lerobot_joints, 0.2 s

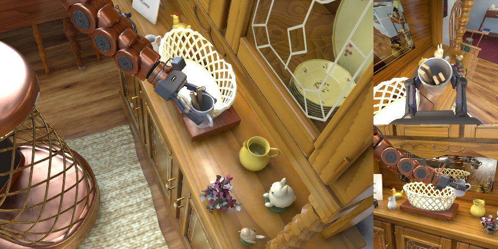R joints -17 11 -29 29 -117 7 11, 691 175 225, 92 -15 -36, -16 -99 0, 57. Torso joints 585. Camera 803 -335 953, -16 52 -84, 93 36 5
{"j1.pos": -17.5, "j2.pos": 10.6, "j3.pos": -28.8, "j4.pos": 29.4, "j5.pos": -116.8, "j6.pos": 7.4, "j7.pos": 11.5, "grip.pos": 59, "t1.pos": 585.1}

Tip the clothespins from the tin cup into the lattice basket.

{"j1.pos": -17.2, "j2.pos": 10.6, "j3.pos": -30.3, "j4.pos": 29.5, "j5.pos": -116.9, "j6.pos": 7.2, "j7.pos": 10.1, "grip.pos": 50, "t1.pos": 585.1}
